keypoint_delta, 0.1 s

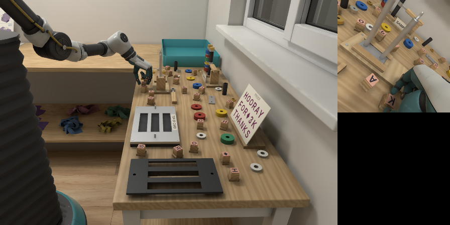R -110 442 1153, 0 100 0, 100 0 9, 15, tips 15 25 124, 15 68 126, 6 44 75, -10 40 66, -22 39 59. Base. Camera 473, 1 46 89, 100 -2 0

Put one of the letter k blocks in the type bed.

R500500500508500501492500500t500505500i500494500m500500500r500500499l501500500 B500500500
